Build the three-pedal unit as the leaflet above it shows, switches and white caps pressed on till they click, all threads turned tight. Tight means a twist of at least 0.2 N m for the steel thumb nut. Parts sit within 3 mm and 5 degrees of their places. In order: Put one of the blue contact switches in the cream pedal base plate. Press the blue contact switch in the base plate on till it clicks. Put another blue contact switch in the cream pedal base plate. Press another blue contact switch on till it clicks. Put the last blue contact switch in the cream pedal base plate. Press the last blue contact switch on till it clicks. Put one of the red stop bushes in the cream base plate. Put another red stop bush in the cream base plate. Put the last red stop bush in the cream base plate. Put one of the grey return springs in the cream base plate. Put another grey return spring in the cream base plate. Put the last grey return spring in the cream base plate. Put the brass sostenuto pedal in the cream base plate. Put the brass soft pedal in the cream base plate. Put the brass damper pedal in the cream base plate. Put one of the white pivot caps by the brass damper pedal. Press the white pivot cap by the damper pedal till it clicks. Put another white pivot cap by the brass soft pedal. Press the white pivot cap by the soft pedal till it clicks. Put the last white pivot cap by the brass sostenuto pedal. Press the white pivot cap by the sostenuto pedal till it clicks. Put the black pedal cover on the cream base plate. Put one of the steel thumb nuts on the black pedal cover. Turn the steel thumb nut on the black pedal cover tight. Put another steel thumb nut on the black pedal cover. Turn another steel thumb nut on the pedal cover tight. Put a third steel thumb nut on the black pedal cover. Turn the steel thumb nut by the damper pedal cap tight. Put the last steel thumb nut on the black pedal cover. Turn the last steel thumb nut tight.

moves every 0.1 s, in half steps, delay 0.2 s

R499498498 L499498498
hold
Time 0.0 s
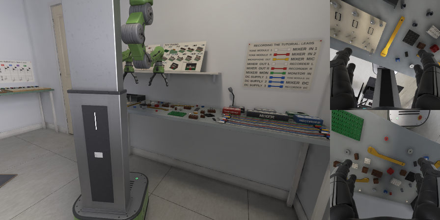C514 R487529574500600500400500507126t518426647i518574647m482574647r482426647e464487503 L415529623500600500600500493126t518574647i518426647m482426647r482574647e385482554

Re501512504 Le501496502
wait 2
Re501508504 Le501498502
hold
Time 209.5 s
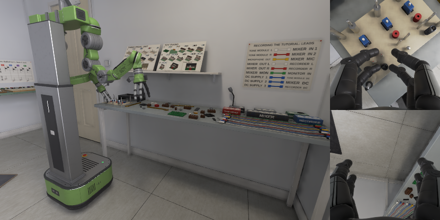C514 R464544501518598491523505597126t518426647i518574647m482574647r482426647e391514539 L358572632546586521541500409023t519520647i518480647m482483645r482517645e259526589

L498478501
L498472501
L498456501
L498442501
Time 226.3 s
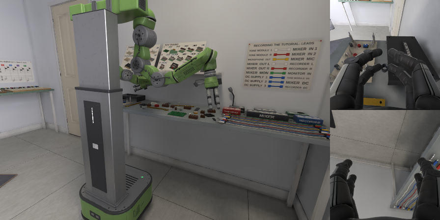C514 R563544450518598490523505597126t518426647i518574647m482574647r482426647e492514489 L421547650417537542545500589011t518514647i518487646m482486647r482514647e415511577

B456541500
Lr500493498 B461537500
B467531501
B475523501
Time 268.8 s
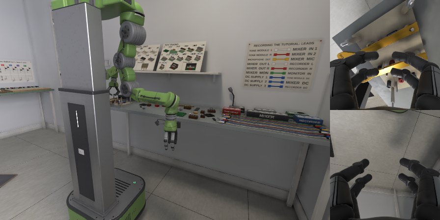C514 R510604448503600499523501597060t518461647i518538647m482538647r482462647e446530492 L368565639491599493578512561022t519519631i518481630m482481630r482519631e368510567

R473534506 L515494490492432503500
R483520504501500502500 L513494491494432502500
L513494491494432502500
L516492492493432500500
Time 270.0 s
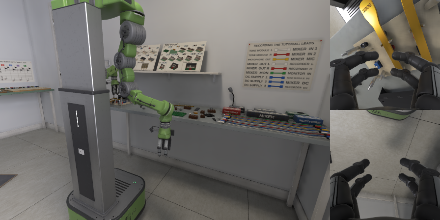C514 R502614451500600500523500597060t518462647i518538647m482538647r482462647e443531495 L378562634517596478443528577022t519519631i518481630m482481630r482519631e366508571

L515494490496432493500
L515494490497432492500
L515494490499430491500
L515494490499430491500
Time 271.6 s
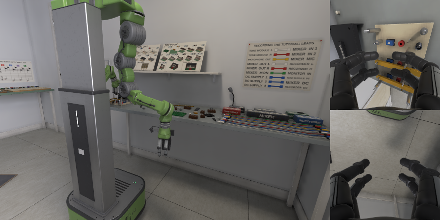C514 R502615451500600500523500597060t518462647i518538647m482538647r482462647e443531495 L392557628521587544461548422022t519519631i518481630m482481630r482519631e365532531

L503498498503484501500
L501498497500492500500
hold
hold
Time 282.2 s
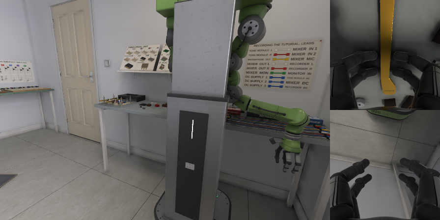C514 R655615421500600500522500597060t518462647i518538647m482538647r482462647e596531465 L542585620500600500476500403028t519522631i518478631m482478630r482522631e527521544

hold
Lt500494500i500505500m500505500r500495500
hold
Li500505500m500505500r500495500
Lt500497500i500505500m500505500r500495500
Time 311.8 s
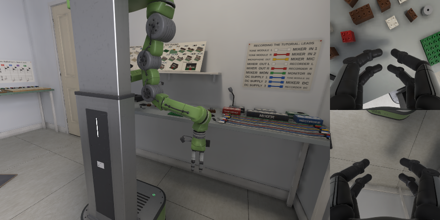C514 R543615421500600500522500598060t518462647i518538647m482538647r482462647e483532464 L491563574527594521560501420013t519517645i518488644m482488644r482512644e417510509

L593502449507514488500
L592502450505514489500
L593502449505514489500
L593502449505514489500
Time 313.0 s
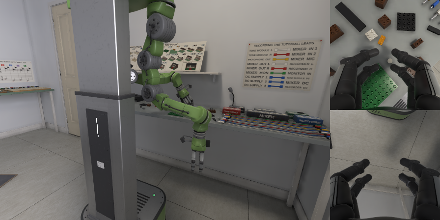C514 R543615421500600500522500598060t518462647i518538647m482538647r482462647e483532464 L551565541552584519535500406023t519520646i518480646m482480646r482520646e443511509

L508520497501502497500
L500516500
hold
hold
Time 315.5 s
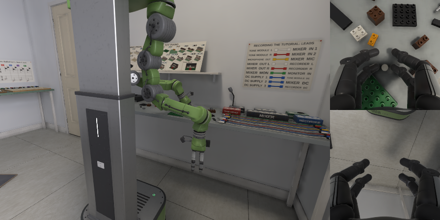C514 R543615421500600500522500597060t518462647i518538647m482538647r482462647e483532464 L554578540555582518532500405023t519520646i518480646m482480646r482520646e446514509

L497498499m500504500
Lt500495500i500504500m500504500r500496500
Lt499500500i500501500m500501500r500499500
Lt500496498i500506498m500506498r500494498
Lt500499500i500501500m500502500r500499500
Lt500497499i500504499m500504499r500496499
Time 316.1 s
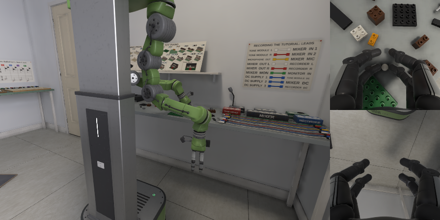C514 R543615421500600500522500598060t518462647i518538647m482538647r482462647e483532464 L554578540555582518532500405014t518514646i518485646m482485646r482515646e446514509

Lt500493498i500510497m500512496r500488496
Lt500488494i500518492m500519491r500481491
L497496499t500489495i500516492m500519491r500481491
L497488499t500506503i500493503m500500501r500500501
Re500502500 L497478499i500492504e500488500
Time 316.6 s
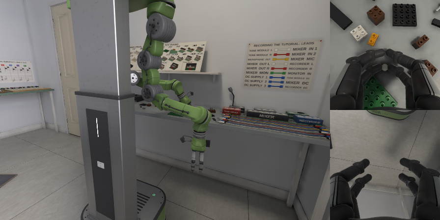C514 R543615421500600500522500597060t518462647i518538647m482538647r482462647e483532464 L554578540555582518532500405000t518507644i518494643m482487646r482513646e446514509

L499466498
L499458498
L499460498r500498500
L497472499
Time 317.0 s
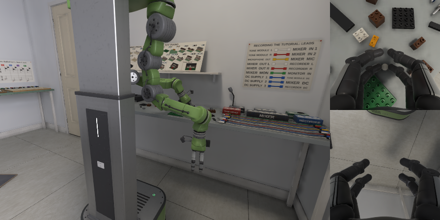C514 R543615421500600500522500597060t518462647i518538647m482538647r482462647e483532464 L554574540555582518532500405008t518512646i518489646m482486647r482515647e446512509

L497484499m500502500r500497500
hold
Lm500503499r500497499
hold
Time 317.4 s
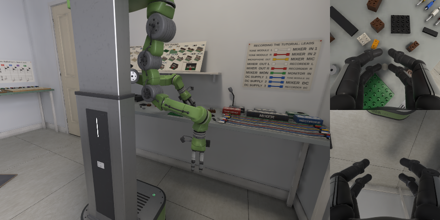C514 R543615421500600500522500598060t518462647i518538647m482538647r482462647e483532464 L554568540555582518532500405009t518513647i518487647m482486647r482514648e445511509

L497498502r500497498
L490498507500496500500m500503499
L479496512500492500500r500496498
L461496524500488500500
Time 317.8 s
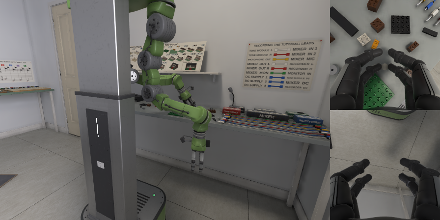C514 R543615421500600500522500597060t518462647i518538647m482538647r482462647e483532464 L554568540554582518532500405009t518513647i518487647m482486647r482514647e445511509

L441494538500482500500m500504498
L423492550500476500500
L413492557500472500500
L409492562501470502500m500504498r500496499
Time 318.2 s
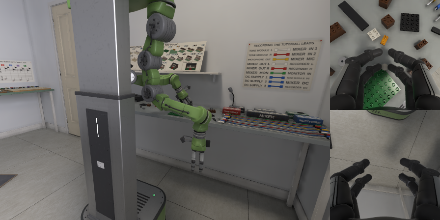C514 R543615421500600500522500598060t518462647i518538647m482538647r482462647e483532464 L546567545553582523540500408009t518513647i518487647m482486647r482514647e439513509

L409490562501468502500
L408490560500468500500m500505499
L408492560500470500500
L406492561501470502500r500495498
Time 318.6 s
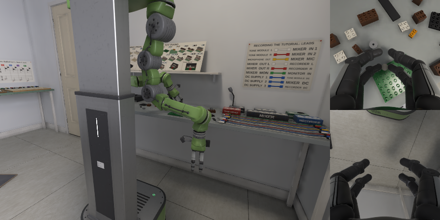C514 R543615421500600500522500597060t518462647i518538647m482538647r482462647e483532464 L528565559547582533559499419009t518513647i518487647m482486646r482514647e427515508

L407490563501468502500
L407492563501468502500
L409492562501468502500m500505498r500495498
L408492560501468502500
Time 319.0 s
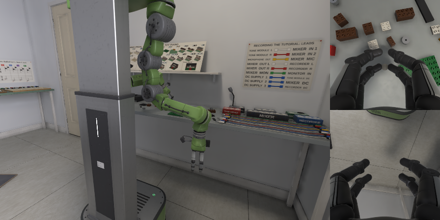C514 R543615421500600500522500597060t518462647i518538647m482538647r482462647e483532464 L508563572538582542575499434009t518513647i518487647m482486647r482514647e418516506

L406492561501468502500r500494498
Re500502500 L407490563501470502500e483492497
L409490562501470502500e488490501
L408492560501468502500
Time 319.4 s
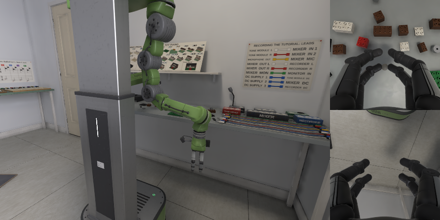C514 R543615421500600500522500597060t518462647i518538647m482538647r482462647e483532464 L488562586528582550588499453009t518513647i518487647m482487647r482514647e412516505

L406492561501468502500
L406492561501468502500m500506498
L408490560501468502500
L408492560501468502500
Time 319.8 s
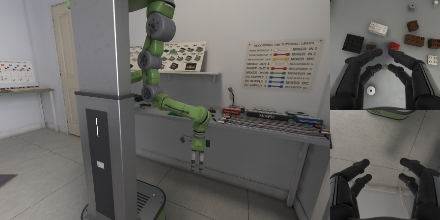C514 R543615421500600500522500597060t518462647i518538647m482538647r482462647e483532464 L469560599516582555596500473009t518513647i518487647m482486647r482514647e411515505

L406492561501470502500r500493498
L406492561500470500500
L408490560500468500500
L408490560501468502500
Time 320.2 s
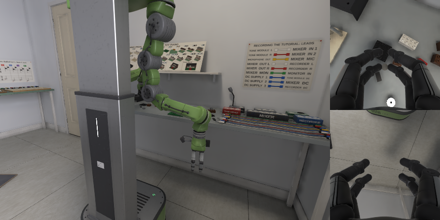C514 R543615421500600500522500597060t518462647i518538647m482538647r482462647e483532464 L449558613503582557600500495009t518513647i518487647m482486647r482514647e411514509

L408490560501470502500
L408490560501470502500m500506497
L408490560501468502500
L410490559501470502500m500507497
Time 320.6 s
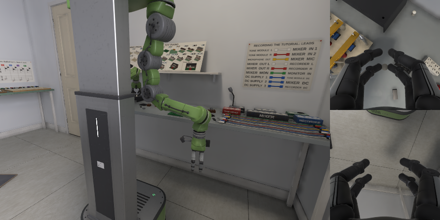C514 R543615421500600500522500597060t518462647i518538647m482538647r482462647e483532464 L429556626490582556598499518009t518513647i518487647m482486647r482513647e411513518

L413494557500472500500
L422504548500474500500m500507498
L435514539501478502500
L462526523501486502500
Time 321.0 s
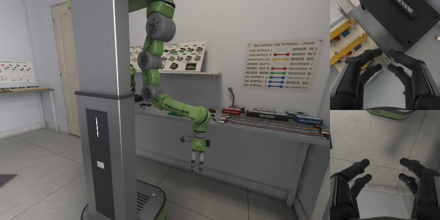C514 R543615421500600500522500598060t518462647i518538647m482538647r482462647e483532464 L410555639478582553592500539009t518513647i518487647m482487646r482513647e410511531

L488532508r500493497
L499528498
L501518497
L501510497
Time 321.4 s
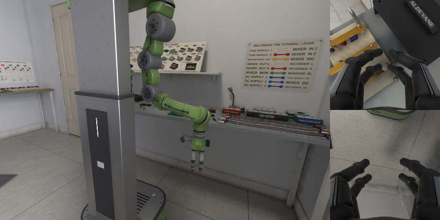C514 R543615421500600500522500598060t518462647i518538647m482538647r482462647e483532464 L400561645472582550587500549009t518513647i518487647m482487646r482513647e409510537

hold
hold
Lm500508498
Lr500493498
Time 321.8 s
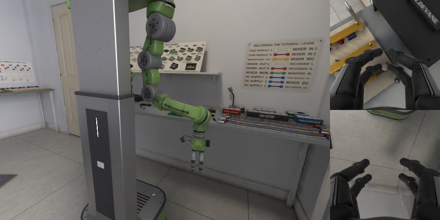C514 R543615421500600500522500597060t518462647i518538647m482538647r482462647e483532464 L401563645472582550587500549009t518513647i518487647m482486647r482513647e409511537

hold
L501498497
Lr500492497
L502498499
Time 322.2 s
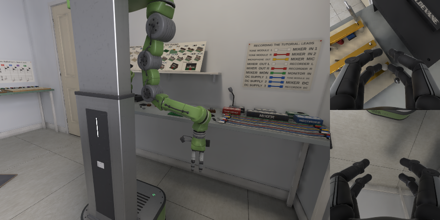C514 R543615421500600500522500598060t518462647i518538647m482538647r482462647e483532464 L401563645472582550587500549009t518513647i518487647m482487647r482514647e409511537

hold
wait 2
L501500497m500507497r500491497
L501504497
L501506497
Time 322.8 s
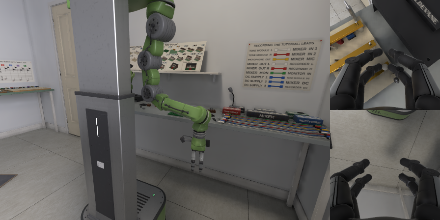C514 R543615421500600500522500598060t518462647i518538647m482538647r482462647e483532464 L401563645472582550587500549009t518513647i518487647m482487647r482514647e410511537

L499504498
L499504498m500508497
L499506498
L502508499
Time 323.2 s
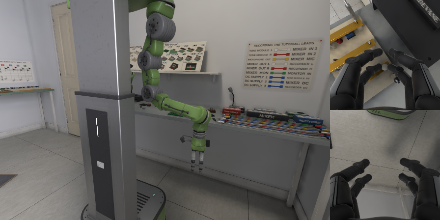C514 R543615421500600500522500597060t518462647i518538647m482538647r482462647e483532464 L401564645472582550587500549009t518513647i518487647m482487647r482513647e410512537

L501510497
L499508498r500491496
Lm500508496
hold
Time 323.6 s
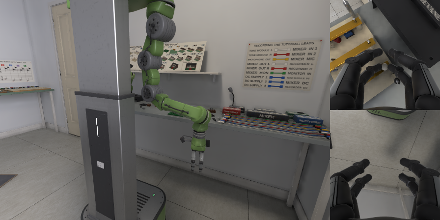C514 R543615421500600500522500597060t518462647i518538647m482538647r482462647e483532464 L401566645472582550587500549009t518513647i518487647m482487647r482513647e410512537

hold
Lm500508497
Lt500501500i500499500r500492497
Lt500506500i500493500m500501498r500498497
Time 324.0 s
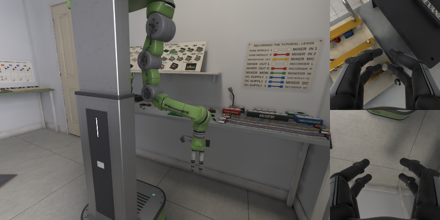C514 R543615421500600500522500597060t518462647i518538647m482538647r482462647e483532464 L401567645472582550587500549009t518513647i518487647m482487646r482513647e410512537

Lt500507500m500499498r500500497
Li500494500m500498498r500501497
Lm500498499r500501499
Lm500497500r500502500
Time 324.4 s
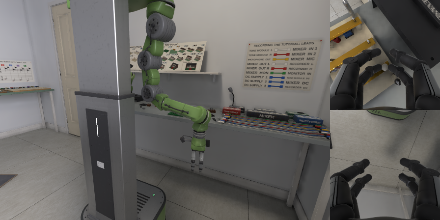C514 R543615421500600500522500597060t518462647i518538647m482538647r482462647e483532464 L401567645472582550587500549019t518518647i518483647m482486645r482514645e410512537

Lm500496502r500503502
L499494498m500496502r500504502
L499486498r500504502
L499480496
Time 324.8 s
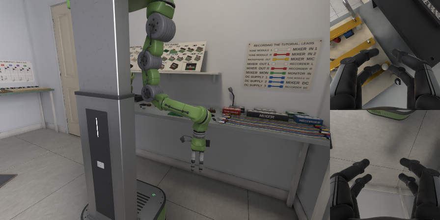C514 R543615421500600500522500598060t518462647i518538647m482538647r482462647e483532464 L401567645472582550587500549024t518520647i518480647m482483645r482516644e410512537

L499478496
L499484498
hold
hold
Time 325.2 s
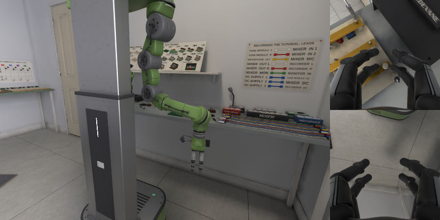C514 R543615421500600500522500598060t518462647i518538647m482538647r482462647e483532464 L401563645472582550587500548024t518520647i518480647m482480646r482520646e410511536

Lt500496500i500503500m500502500r500497500
Lt500495500i500505500m500504500r500496500
Lt500495500i500505500r500495500
Lt500495500i500505500m500504500r500495500
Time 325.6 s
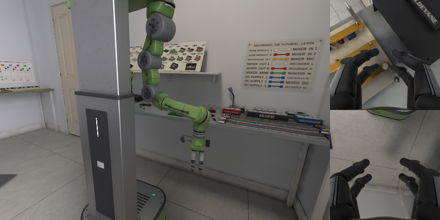C514 R543615421500600500522500598060t518462647i518538647m482538647r482462647e483532464 L401563645472582550587500548021t518518647i518481647m482481646r482519646e410511537

Lt500495500i500505500m500504500r500495500
Lt500495500i500505500m500504500r500495500
Lt500495500i500505500m500504500r500495500
Lt500495500i500505500m500504500r500495500
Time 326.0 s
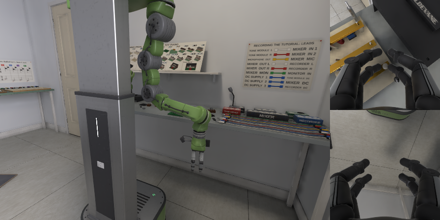C514 R543615421500600500522500597060t518462647i518538647m482538647r482462647e483532464 L401563645472582550587500549008t518512647i518487647m482486646r482513646e410511537

Lt500495500i500505500m500504500r500495500
Li500505500m500504500r500495500
Lm500504500r500496500
L499502498m500504500
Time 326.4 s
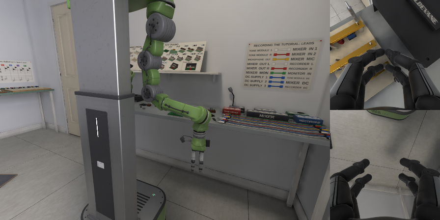C514 R543615421500600500522500597060t518462647i518538647m482538647r482462647e483532464 L401563645472582550587500549000t518506647i518492647m482490646r482508647e410511537

L499508498t500497499i500504498m500502499r500498499
L501512497t500494497i500508496m500505497r500494497
L501516497t500494498i500508497m500505498
L498524497m500505498
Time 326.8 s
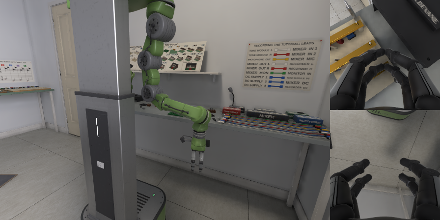C514 R543615421500600500522500597060t518462647i518538647m482538647r482462647e483532464 L401563645472582550587500548000t518506647i518493647m482492647r482506647e410511537

L497532495t500495498
L497538495
L497542495
L496544493t500496498i500507497
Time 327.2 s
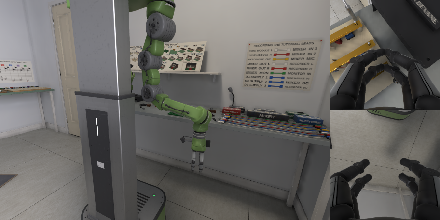C514 R543615420500600500522500597060t518462647i518538647m482538647r482462647e483532464 L401564645472581552587499548000t518505647i518493648m482491646r482504645e410512537

hold
Li500506497
hold
L496540493t500496498
L496532493
L496520493t500497498
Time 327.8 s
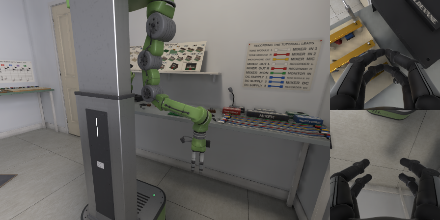C514 R543615420500600501522500597060t518462647i518538647m482538647r482462647e483532464 L401564645472581552588499548000t518505647i518493647m482491646r482504645e410512537

L497502492m500505499
L497488492
L497478492i500505498
L494470487t500497498
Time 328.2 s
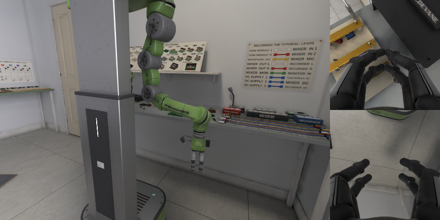C514 R543615421500600500522500597060t518462647i518538647m482538647r482462647e483532464 L401564645472582550587500548000t518506647i518494647m482492646r482505646e410512537

L487464470
L480460456
Re500502500 L475460449e490492453
L476464451r500496498
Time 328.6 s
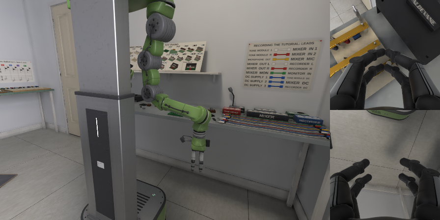C514 R543615421500600500522500598060t518462647i518538647m482538647r482462647e483532464 L399557641472582550588500548000t518506646i518494647m482492646r482504646e409511534

L482474464
L487484477
L493494490i500504497
hold
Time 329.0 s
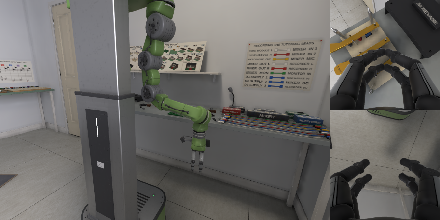C514 R543615421500600500522500598060t518462647i518538647m482538647r482462647e483532464 L395551632472582550588500548000t518506646i518494647m482492646r482504646e407510525

Lt500497498i500504498
Lm500504498
Lr500497499 B501499500
Lt500498499 B509496500
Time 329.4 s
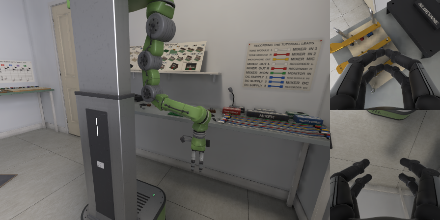C514 R543615421500600500522500598060t518462647i518538647m482538647r482462647e483532464 L394551631472582550587500548000t518506646i518493646m482492646r482504646e407510524

B523490500
B536484500
B545479500
B548478500
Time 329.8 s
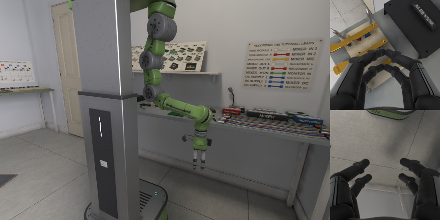C514 R547614424501600501522499597060t518462647i518538647m482538647r482462647e487532467 L398550634473582551587499548000t518506646i518494646m482492646r482505646e410510527

B545479500
B536484499
Li500503499 B522490500
L488494489
